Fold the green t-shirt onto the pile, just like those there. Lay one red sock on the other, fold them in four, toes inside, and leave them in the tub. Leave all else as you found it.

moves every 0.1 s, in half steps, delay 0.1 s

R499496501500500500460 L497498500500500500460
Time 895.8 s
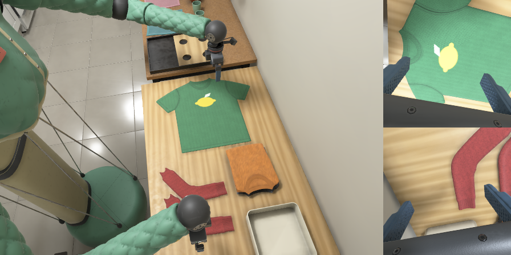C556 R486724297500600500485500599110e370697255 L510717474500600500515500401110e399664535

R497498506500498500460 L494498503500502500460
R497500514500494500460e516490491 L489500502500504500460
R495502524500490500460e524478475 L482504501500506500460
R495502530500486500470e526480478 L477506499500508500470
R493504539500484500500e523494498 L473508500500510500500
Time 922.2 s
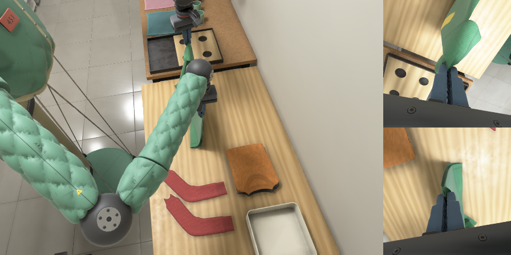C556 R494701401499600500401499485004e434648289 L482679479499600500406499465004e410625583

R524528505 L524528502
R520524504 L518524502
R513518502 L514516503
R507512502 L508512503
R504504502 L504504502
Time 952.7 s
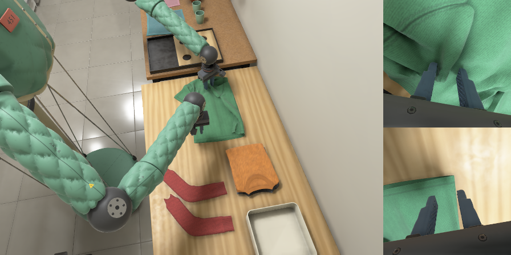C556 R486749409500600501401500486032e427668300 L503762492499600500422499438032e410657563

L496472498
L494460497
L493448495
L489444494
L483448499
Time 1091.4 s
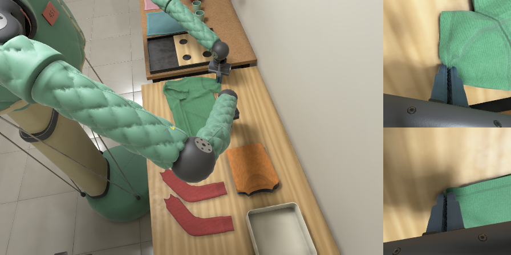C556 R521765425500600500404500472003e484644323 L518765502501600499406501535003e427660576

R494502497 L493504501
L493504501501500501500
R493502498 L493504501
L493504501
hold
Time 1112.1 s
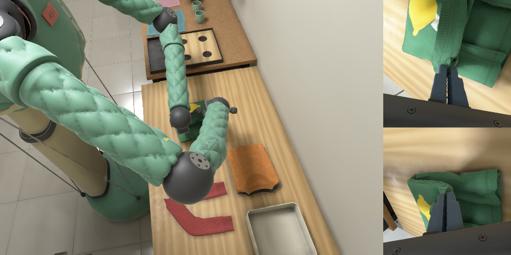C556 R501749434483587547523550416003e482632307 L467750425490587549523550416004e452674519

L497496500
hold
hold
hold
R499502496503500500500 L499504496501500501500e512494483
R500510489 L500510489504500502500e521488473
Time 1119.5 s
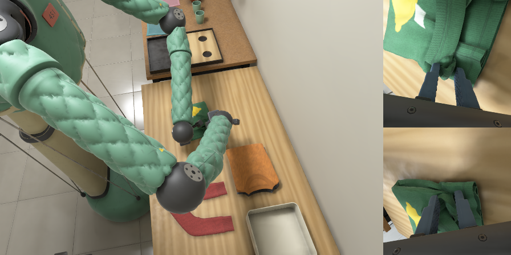C556 R503759428482584551523554419025e477638304 L467759417489584553523554419024e462666504

R505498482493500498500 L504496480493500498500
R507496475489500497500e510486505 L504496475489500497500
R508494468485500495500e513478505 L505496468485500495500
R507492469482500495500e514476506 L507494466483500494500
R505490470482500495500e517476509 L508488471482500495500
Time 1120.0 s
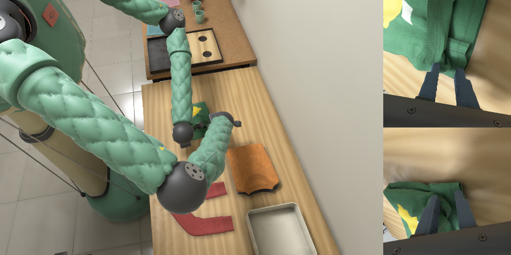C556 R506759421485588545524547415025e478634303 L469759411491588546524547415024e462666503

R504480477482500495500 L505482476479500495500
R502470482479500495500 L503472483479500495500
R500466489479498495500 L502466490480500494500
R500466494482500495500 L500464494485500495500e506486524
R497464500486500497500 L497466497487500495500e506484521
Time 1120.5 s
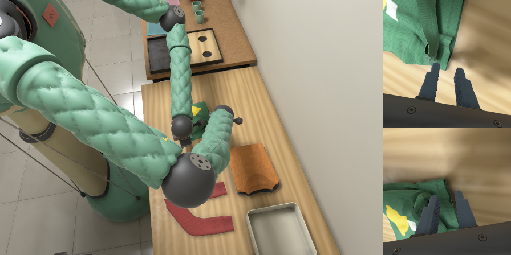C556 R507753415489596527526529408025e483623304 L471753405496596528526528408024e462664510

R497464500489500497500 L499466501489500497500
R496468504490500498500 L497468503490500498500
R497472506492500497500 L497470506493500498500
R495476507493500498500 L495476510493500498500
R495482507494500500500 L495482507
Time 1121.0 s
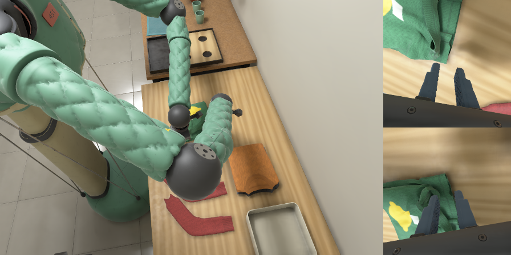C556 R507745415492598518526520406025e486619305 L471746405498598520526520406024e463662516

R497488506 L496490504497500500500
L497494503499500499500
hold
hold
hold
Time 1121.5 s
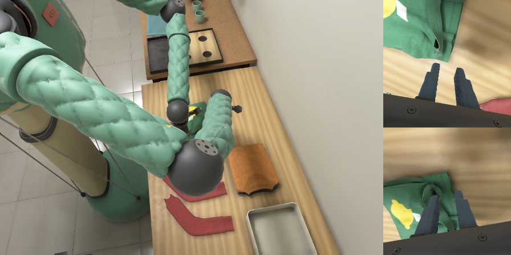C556 R507743416492598516526518405025e486617306 L470744406499598518526517405024e462661518

R497496503
hold
R496496504 L498498504
R497496503
hold
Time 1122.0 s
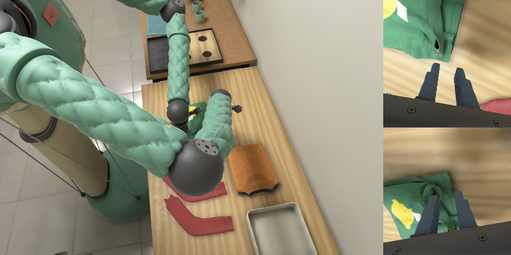C556 R507743416492598516526518405025e487617306 L470744406499598518527517405024e462661519

L497496500
hold
R496498504 L497496503
R494498508499500499500 L497498508
R492498512 L497498514499500499500
R491496514497500500500 L494498517497500500500
R489498518 L492498518497500500500
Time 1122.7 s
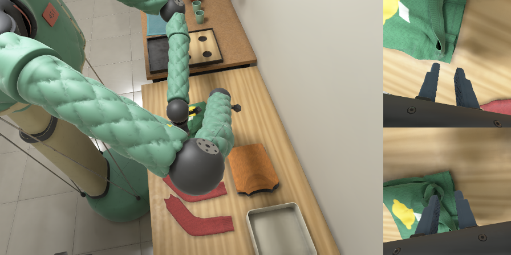C556 R506743418492598516526517405025e487618307 L470744407499598517527517405024e462661520

R488498522496500498500 L495498521496500498500
R486500524496498498500 L493500525e496494525
R486502526494498500500 L493500528496500498500e496494528
R485504528494500500500 L493502531496500498500e492496532
R483504532494500500500 L492504535494500497500e487498536
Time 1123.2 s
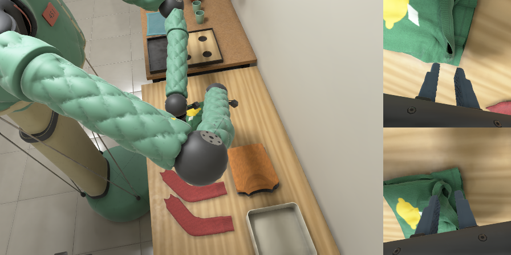C556 R504744423492599512527514405025e490619313 L469744413500599514527514405024e460661527

R483504535494500500500 L490504536494500497500
R482508536493500498500 L490506539494500497500
R482508536493500498500e518512552 L491506541494500497500
R479510539493500498500 L490508542494500497500
R480512540493500498500 L491512544494500497500
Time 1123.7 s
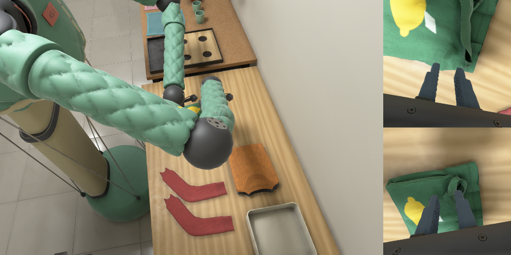C556 R500746432493600506527508404025e494622324 L467746423503600509527508404024e456660539

R479514542492500500500 L490514545493500495500e477494549
R480518540492500500500 L490518542493500495500e477494546
R483522532492500500500 L493520534493500495500
R489528521 L495528521
R495536507 L498538510497500500500
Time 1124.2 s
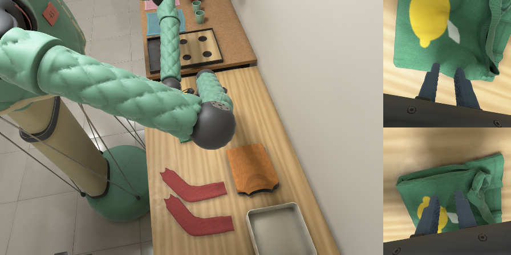C556 R495751442493600499527501404025e497626338 L465751434506600503527501404024e449660552

R499538496 L499540499
R500532489 L500534489
R505520479 L505520476e510510472
R508510465 L508510465e518506461
R512504454 L510504455
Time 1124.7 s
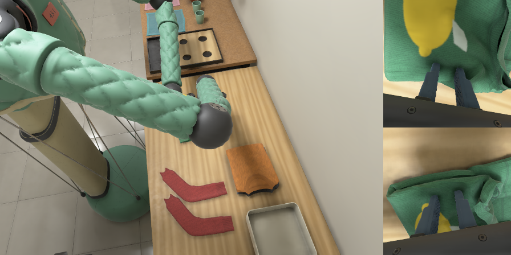C556 R495760441493600498527500404025e495632340 L466760433506600502527500404024e447664549

R512500454 L512500454
R512500457 L509498456
R511498459e498490480 L509498456
R511498459 L507498458501500499500
R514496457503500500500 L507498455503500500500e522502447
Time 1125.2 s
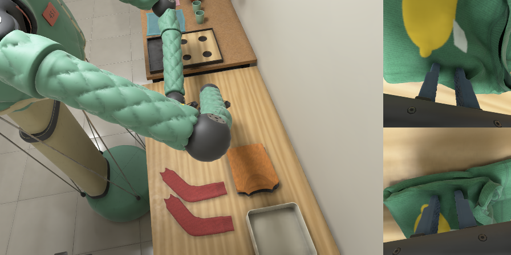C556 R499761429493600499527501404024e494629331 L469761421506600502527500404024e450667538

R514496457504500499500 L507498458504500502500
R516496458504500499500 L507496455504500504500
R514494465506500500500 L504494461504500504500
R512488472508500500500 L501488469507500502500
R509478481508500500500 L499478479507500502500
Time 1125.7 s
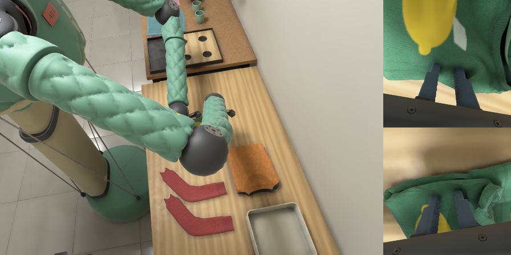C556 R503761418494600503527504404024e490627320 L472761409504600506527505404024e455669525

R505466490507500502500 L498466486507500502500
R502460496507500502500 L497462497507500502500e519482482
R500462503 L494464503506500503500
R498470507503500500500 L494468505
R497474511503500500500 L493472507501500501500
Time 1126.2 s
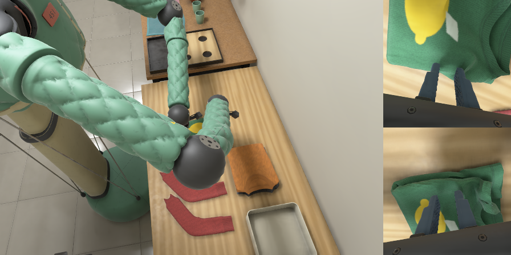C556 R505753415493599510527511404025e488621311 L471753405501599513527512404024e459665520

R495476510503500500500 L495476510503500503500
R495478510501500499500 L495480510
R495482510501500499500 L495482510
R495484510 L495484510
R497490508 L497490508501500501500
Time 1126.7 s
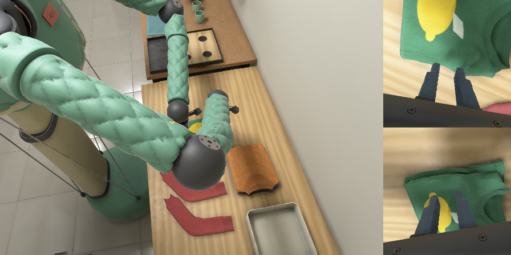C556 R505748417493599512527513405025e488620310 L470748407500599514527513405024e460664522

R497494506 L497494506
hold
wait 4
R497498500
hold
hold
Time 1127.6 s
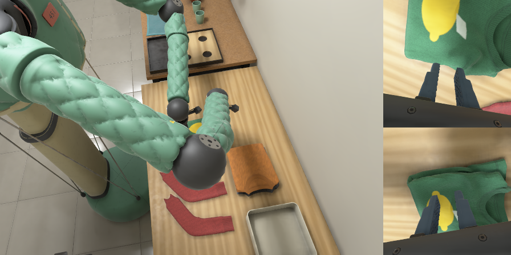C556 R505747418493599512527513405025e488620310 L470747408499599514527514405024e460663522

R499498501
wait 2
R497496506e507500513 L498498504 B500499500
R497496511 L498498510 B500497499
R497498517 L497498517 B500495498
R495498521500498500500 L495496521e501492516 B500493497
R495496527 L495496524500498500500e499492520 B501491496
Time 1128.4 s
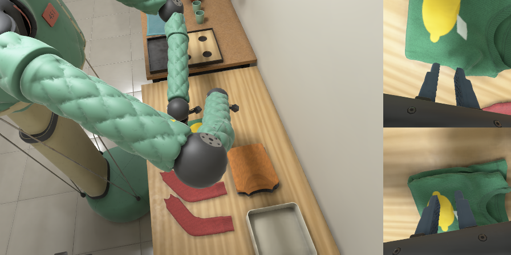C556 R505747419493599512527513405025e489619311 L470747409499599514527514405024e460663523

R493496531 L496498528e495496524 B501489495
R493498534500498500500 L496500534500498500500e493496528 B500488495
R491498541 L494498538 B500486495
R491496544501498499500 L493496539500498500500 B500485494
R493496545501498499500 L493498542500496500500 B500485494
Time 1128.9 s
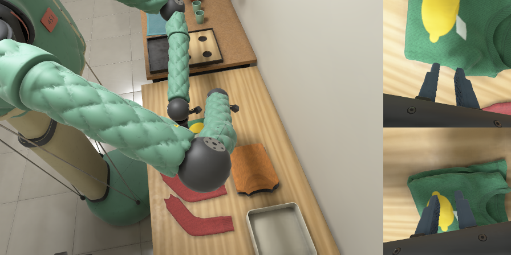C556 R505747418493599512527514405025e491621309 L471747408499599514526514404024e461661522

R493498545500498500500 L493496542 B501485494
R494498546500496500500 L493498545500498500500 B501484494
R494498546 L496498542500496500500e493488534 B500484494
R493498545500498500500 L494498541 B500484494
R491496541e515506546 L494496538 B500485494
